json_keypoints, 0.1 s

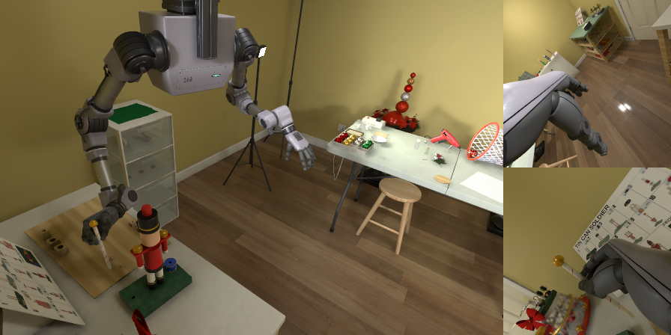R 216 -479 215, 97 -26 1, -26 -97 0, 5, tips 15 37 124, 21 57 125, 5 56 125, -12 43 56, -28 40 52. L 306 345 240, 10 12 -99, -99 6 -9, 96, tips 15 12 123, 26 -105 124, 5 -106 125, -16 -106 122, -40 -102 103. Base. Camera 987 -636 898, -60 61 -51, 68 73 7
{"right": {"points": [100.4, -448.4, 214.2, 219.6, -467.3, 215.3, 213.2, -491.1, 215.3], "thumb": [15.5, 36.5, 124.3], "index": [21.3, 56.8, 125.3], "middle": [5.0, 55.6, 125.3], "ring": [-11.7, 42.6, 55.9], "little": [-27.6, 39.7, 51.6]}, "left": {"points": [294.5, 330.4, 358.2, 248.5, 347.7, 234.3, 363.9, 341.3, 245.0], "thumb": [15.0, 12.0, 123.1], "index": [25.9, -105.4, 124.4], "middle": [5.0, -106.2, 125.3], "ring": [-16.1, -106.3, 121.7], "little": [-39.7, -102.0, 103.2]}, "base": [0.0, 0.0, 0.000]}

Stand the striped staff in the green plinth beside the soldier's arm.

{"right": {"points": [152.4, -454.9, 199.7, 272.8, -454.1, 199.7, 271.3, -474.0, 199.8], "thumb": [15.5, 50.5, 120.3], "index": [20.3, 49.8, 122.8], "middle": [5.0, 46.6, 121.3], "ring": [-11.6, 42.6, 55.8], "little": [-27.6, 40.7, 50.6]}, "left": {"points": [294.5, 330.3, 358.2, 248.5, 347.6, 234.3, 363.8, 341.2, 244.9]}}
